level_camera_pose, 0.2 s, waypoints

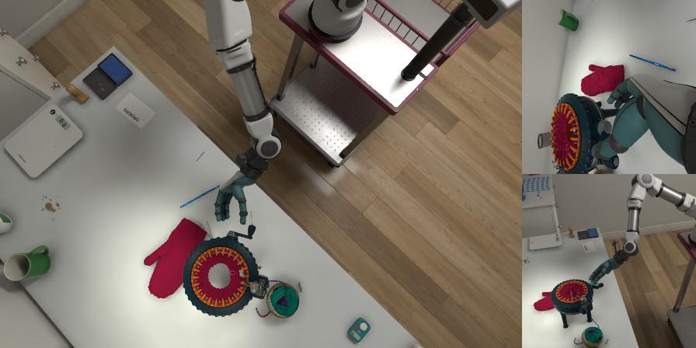R -84 889 47, -2 18 -98, -74 66 13, 76, tips 15 1 124, 21 92 126, 4 93 125, -12 94 122. Camera 1047, 0 98 19, 100 0 0
R479722262498518402426566513076t500500500i500500500m500500500r500500500

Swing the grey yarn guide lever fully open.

R476710256493543410407530522077
